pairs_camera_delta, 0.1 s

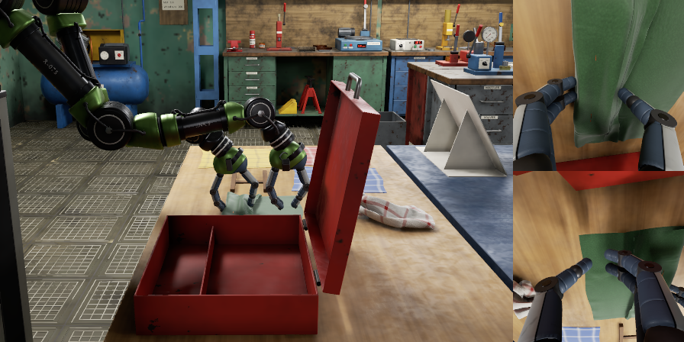R 76 76 1494, 0 96 27, -100 0 2, 18, tips 0 -18 145, 12 17 147, -12 17 147. L -54 86 1633, 14 96 26, 99 -13 -6, 59, tips 0 37 146, 12 -39 147, -12 -39 147. Base. Camera 545, 0 -96 -27

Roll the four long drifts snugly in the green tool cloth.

R: position x=+0 y=+0 z=+0 rotation rx=-0.1 ry=+0.0 rz=+0.1 grip=+1 thumb thumb_x=+0 thumb_y=+0 thumb_z=+0 index index_x=+0 index_y=+0 index_z=+0 middle middle_x=+0 middle_y=+0 middle_z=+0 | L: position x=-2 y=+0 z=+0 rotation rx=+0.4 ry=+0.9 rz=-3.3 grip=-14 thumb thumb_x=+0 thumb_y=-8 thumb_z=-2 index index_x=+0 index_y=+7 index_z=-1 middle middle_x=+0 middle_y=+7 middle_z=-1 | base forward=+0 left=+0 turn_left=+0.0
